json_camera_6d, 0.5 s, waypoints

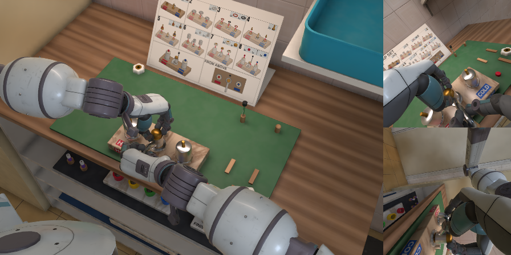R -130 73 1111, 1 -23 97, -97 -25 -5, 6, tips 22 44 152, 31 74 155, 6 68 151. L -101 11 1155, 2 60 80, -71 57 -40, 19, tips 22 -37 153, 34 -76 154, 8 -76 155. Base. Camera 1043, -1 -60 -80
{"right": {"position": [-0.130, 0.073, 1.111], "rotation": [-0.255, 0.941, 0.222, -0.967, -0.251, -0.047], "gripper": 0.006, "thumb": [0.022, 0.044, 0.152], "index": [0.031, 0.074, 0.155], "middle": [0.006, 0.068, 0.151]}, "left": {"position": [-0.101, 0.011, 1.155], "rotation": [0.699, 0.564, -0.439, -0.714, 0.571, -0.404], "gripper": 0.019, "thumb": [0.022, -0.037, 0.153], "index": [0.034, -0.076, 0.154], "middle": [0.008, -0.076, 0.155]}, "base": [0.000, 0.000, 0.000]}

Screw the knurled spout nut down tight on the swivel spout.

{"right": {"position": [-0.139, 0.072, 1.112], "rotation": [-0.317, 0.917, 0.241, -0.944, -0.330, 0.015], "gripper": 0.000, "thumb": [0.026, 0.063, 0.147], "index": [0.029, 0.054, 0.147], "middle": [0.006, 0.066, 0.150]}, "left": {"position": [-0.100, 0.012, 1.154], "rotation": [0.632, 0.615, -0.472, -0.775, 0.516, -0.366], "gripper": 0.004, "thumb": [0.023, -0.073, 0.139], "index": [0.031, -0.060, 0.149], "middle": [0.008, -0.058, 0.146]}, "base": [0.000, 0.000, 0.000]}
